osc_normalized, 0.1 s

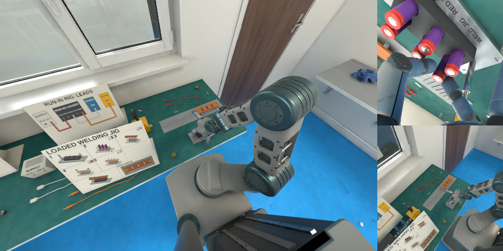R 365 -92 78, 50 4 -86, -7 100 1, 17, tips 0 -21 157, 111 0 148, 0 16 156, -111 0 148. Base. Head -23 57. Camera 4 136 767, 50 -21 -84, -39 -92 0

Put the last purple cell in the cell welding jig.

[0.010, -0.005, 0.058, 0.004, 0.016, -0.036, 0.58, 0.000, -0.039, 0.001, 0.018, 0.000, -0.010, 0.000, 0.039, 0.001, -0.021, 0.000, -0.011, 0.000, 0.000, 0.000, 0.000, 0.000]
